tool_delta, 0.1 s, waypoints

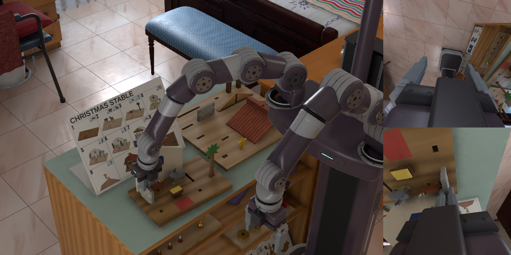R -163 1433 1503, -12 98 16, -79 0 -61, 9. L 197 1230 1090, 0 100 0, -66 0 75, 94. Base. Camera 1523, 0 62 79, 100 0 0

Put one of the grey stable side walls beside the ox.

R502500512500499501491 L499500500500500500500 B500500500
